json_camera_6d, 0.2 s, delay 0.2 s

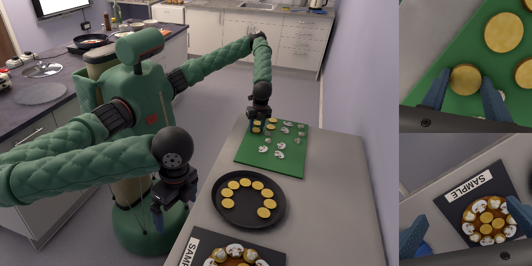R -57 199 671, -1 81 58, 61 -46 65, 110. L 280 -20 1315, -1 81 58, 99 -6 10, 43. Camera 775, 1 -81 -58
{"right": {"position": [-0.057, 0.199, 0.671], "rotation": [-0.793, -0.361, 0.491, 0.609, -0.457, 0.648], "gripper": 0.110}, "left": {"position": [0.280, -0.020, 1.315], "rotation": [-0.113, -0.580, 0.807, 0.994, -0.059, 0.096], "gripper": 0.043}}

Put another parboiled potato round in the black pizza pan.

{"right": {"position": [-0.058, 0.198, 0.671], "rotation": [-0.793, -0.361, 0.491, 0.609, -0.458, 0.647], "gripper": 0.110}, "left": {"position": [0.269, -0.025, 1.266], "rotation": [-0.108, -0.581, 0.807, 0.994, -0.057, 0.092], "gripper": 0.041}}
